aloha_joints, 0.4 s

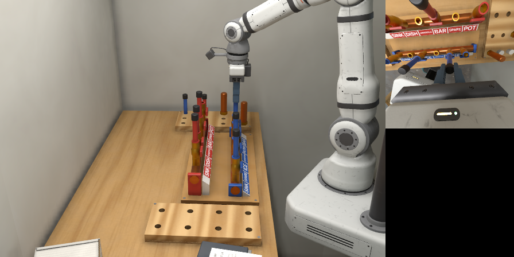R joints 0 3 118 0 59 -33, 454 -3 220, 0 0 -100, 54 -84 0, 19. Torso joints 473. Base. Camera -246 1136 749, 55 -71 -43, -80 -61 -2
[0.007, 0.046, 2.064, -0.001, 1.027, -0.573, 0.17, 0.473, 0.000, 0.000, 0.000]

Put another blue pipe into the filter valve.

[0.007, 0.071, 2.091, -0.001, 0.976, -0.572, 0.00, 0.473, 0.000, 0.000, 0.000]
